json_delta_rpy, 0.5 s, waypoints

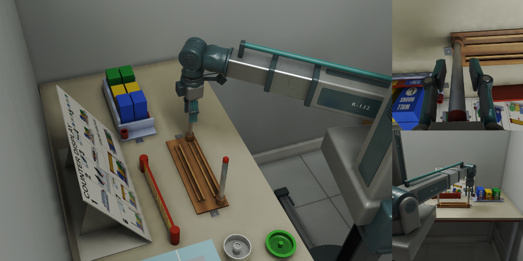R 324 585 979, 0 0 -100, -98 -18 0, 36. Base. Camera -703 764 1963, 69 -13 -71, -15 -99 4

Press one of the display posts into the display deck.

{"arm": {"position": {"x": 0.0, "y": 0.0, "z": 0.1}, "grip": 0.00}, "base": {"forward": -0.1, "left": 0.0, "turn_left": 0.0}}
